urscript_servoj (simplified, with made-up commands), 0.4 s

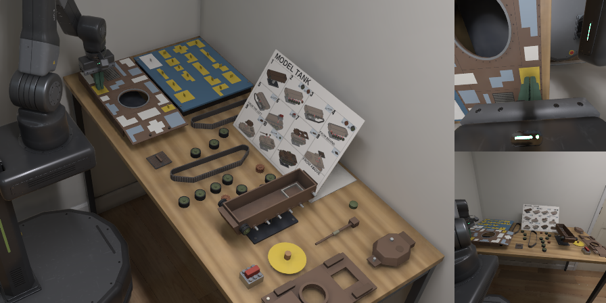R joints -42 29 125 0 27 133, 311 140 876, 0 0 -100, -100 1 0, 1. Torso joints 462. Base. Camera -302 -1422 2102, 44 58 -68, 82 -56 5
servoj([-0.7388, 0.4987, 2.1765, -0.0039, 0.4676, 2.3233])
rq_move(253)
set_torso([0.462])
set_base([0.000, 0.000, 0.0000])

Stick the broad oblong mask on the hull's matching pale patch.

servoj([-0.7380, 0.5032, 2.1771, -0.0047, 0.4634, 2.3233])
rq_move(216)
